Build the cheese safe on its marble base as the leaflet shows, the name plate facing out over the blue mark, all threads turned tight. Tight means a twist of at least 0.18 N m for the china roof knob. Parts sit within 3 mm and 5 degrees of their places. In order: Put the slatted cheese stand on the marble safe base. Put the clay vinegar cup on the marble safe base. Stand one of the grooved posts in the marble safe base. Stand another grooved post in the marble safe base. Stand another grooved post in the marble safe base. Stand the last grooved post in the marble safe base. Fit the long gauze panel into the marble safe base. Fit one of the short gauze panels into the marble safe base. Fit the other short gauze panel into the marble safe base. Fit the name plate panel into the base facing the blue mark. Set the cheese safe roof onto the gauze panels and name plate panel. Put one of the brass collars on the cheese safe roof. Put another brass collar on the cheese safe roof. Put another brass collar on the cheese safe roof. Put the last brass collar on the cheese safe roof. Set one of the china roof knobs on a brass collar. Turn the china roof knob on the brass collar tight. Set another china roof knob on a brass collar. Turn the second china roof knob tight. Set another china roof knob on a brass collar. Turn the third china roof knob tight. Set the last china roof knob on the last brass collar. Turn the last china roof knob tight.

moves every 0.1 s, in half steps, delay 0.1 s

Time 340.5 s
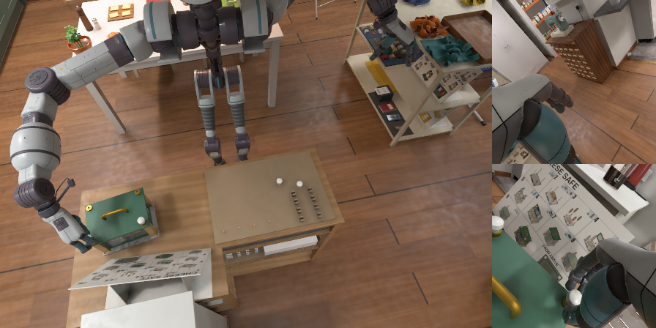C559 R343759334500600500555500417023t522536653i534579655m509580655e303691463 L647703496500600500404500528119t522514652i530370654m506370654e592645617

R500500500500524500500t500500499i500498500m500499500
R500500500500540500500t501510497i499495498m500496498
R500500500500552500500t503521494i498491496m500492496
R500500500499560503500t504528491i498487495m499488494
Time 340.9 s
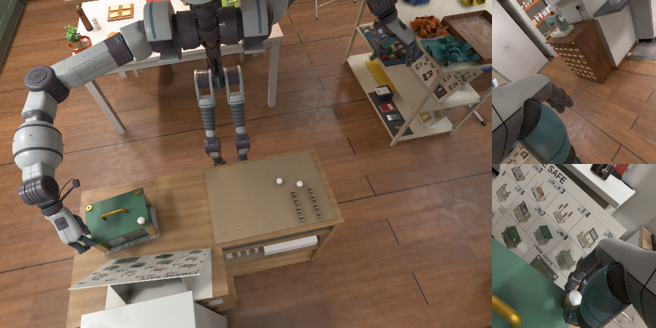C559 R344759334500600501540501408020t521536653i534576655m509578655e302690465 L648703496500600500404500528119t522514652i530370654m506370654e592645617

R500500500499564503500t504526492e497504504
R499498498500570500500i498487496m499487495e505528496
R499498498500574500500e512540488
R499498498499580503500
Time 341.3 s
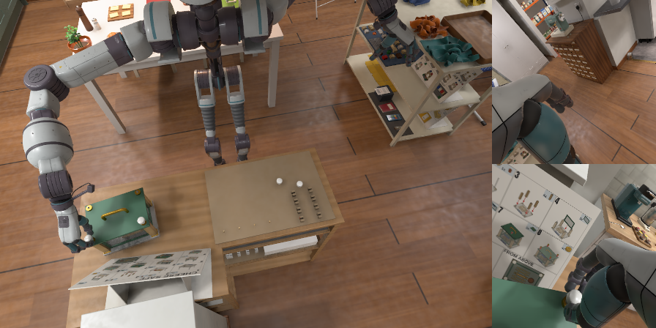C559 R344759334500600501494501400017t521539653i534575655m509577654e302692466 L648703496500600500404500528119t522514652i530370654m506370654e592645616

R499498498499582503500
R499498498499556503500
R499498498501524502500
Rt506526491
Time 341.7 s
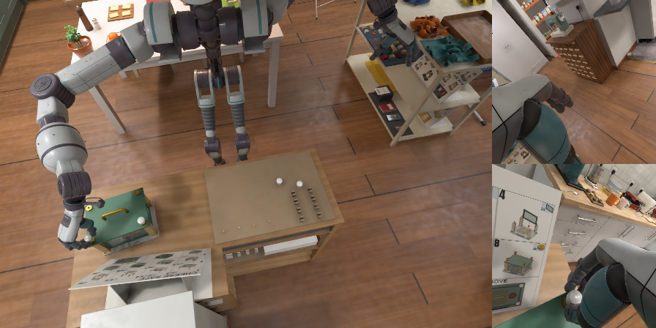C559 R344759333501600500446501416017t519538653i534574655m509577655e306697460 L648703496500600500404500528119t522514652i530370654m506370654e592645617

hold
R496498502501504502500
R497500499501540502500
R497500499503580501500e545510441
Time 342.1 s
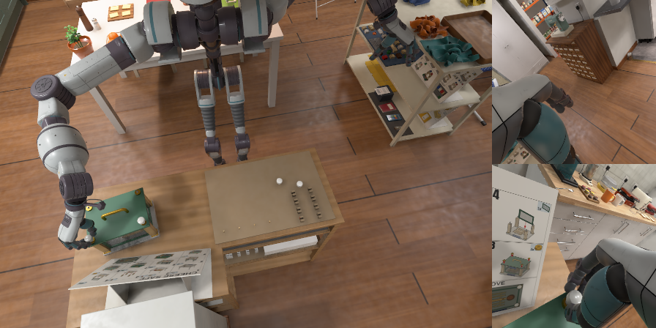C559 R344759333500600501443501418017t519538653i534574655m509577655e306697459 L647703496500600500404500528119t522514652i530370654m506370654e592645617

R497498499503566501500t507526491m499487494
R499498498501528502500
R498498501
Rt510527491
